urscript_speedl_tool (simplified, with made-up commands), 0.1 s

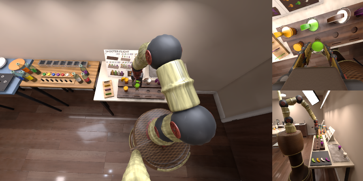R 11 871 480, 1 100 0, 97 -1 -24, 48. Camera 1033, 0 90 44, 100 0 0

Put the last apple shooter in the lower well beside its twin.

speedl(in_tool([-0.007, 0.000, 0.102, 0.00, 0.00, 0.00]), a=5)
rq_move(170)
